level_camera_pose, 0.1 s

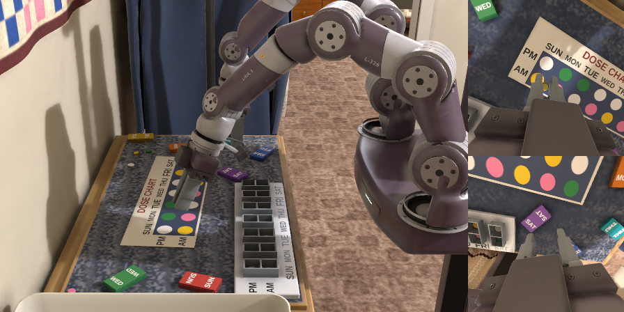R -1 578 1334, -1 100 0, -36 0 93, 41. L -107 610 1072, -39 91 -12, -29 0 96, 14. Base. Camera 1466, 0 43 90, 100 0 0
R500645583499600500464500593041 L473652518461591488471500596014 B500500500

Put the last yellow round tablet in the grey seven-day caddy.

L487652520463592485464500593013
